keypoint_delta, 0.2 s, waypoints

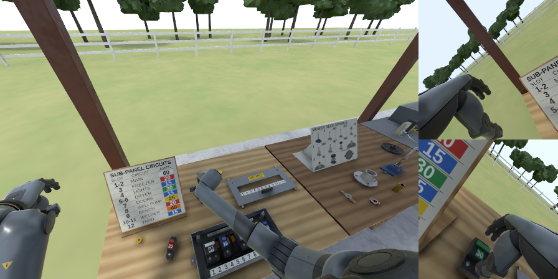R -36 711 495, 0 100 0, -30 0 96, 59, tips 17 9 124, 27 86 125, 6 82 125, -13 40 66. L -486 434 254, -20 94 29, 50 35 -79, 69, tips 17 -4 124, 27 -89 125, 6 -89 124, -13 -40 67. Base. Camera 796, 0 61 79, 100 0 0

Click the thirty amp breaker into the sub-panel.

R501515500499499507503499495t500504500i500497500m500495500r500500500 L500500501498498503503502496t500500499i500500500m500499500r500500500 B500500500
